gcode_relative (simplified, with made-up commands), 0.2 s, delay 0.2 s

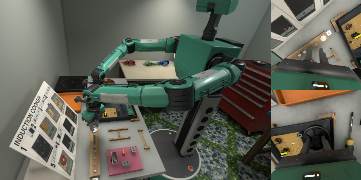R 704 -106 45, 0 0 -100, 0 -100 0, 40. L 735 202 95, 0 0 -100, -71 -71 0, 24. Base. Camera 724 764 661, -27 -82 -50, -96 25 12

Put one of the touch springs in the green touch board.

T1 G91 G1 X-7.6 Y-42.0 Z8.3 A-0.1 B0.0 C10.1 S80.5
T2 G91 G1 X-0.5 Y0.2 Z0.4
